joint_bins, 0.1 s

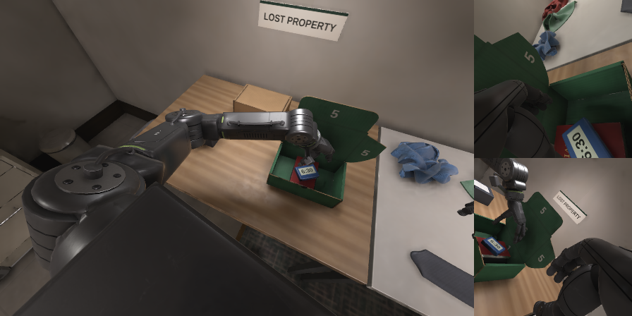R joints 72 93 -79 119 127 -33 -47, 448 -290 258, 24 28 -93, 59 71 37, 34, tips 12 16 104, 18 63 105, 3 62 105, -11 63 102, -23 64 92. L joints 56 30 -69 102 48 -61 22, 527 11 123, 3 -2 -100, -72 70 -4, 81, tips 12 11 103, 18 -89 104, 3 -89 106, -11 -90 102, -24 -88 85. Torso joints 758. Base. Head 35 55. Camera 112 39 617, 47 32 -82, 57 -82 0

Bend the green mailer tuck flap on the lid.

124 128 132 128 128 128 128 107 128 128 128 128 128 128 128 128 128 128 128 128 128 128 128 128 128 128 128 128 128 128 255 128 128 128 128 128 128 128 128 128 128 128 128 128 128 128 135 128 128 128 128 128
